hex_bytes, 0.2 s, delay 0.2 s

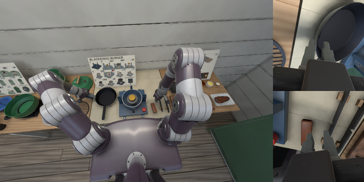R 184 716 341, -1 100 -1, 85 1 52, 24. L -395 740 379, 46 88 11, 85 -47 22, 19. Base. Camera 805, 0 86 52, 100 0 0

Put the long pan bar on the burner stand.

84B9928148007FB9D6BEA800800800800800800CBD800800800
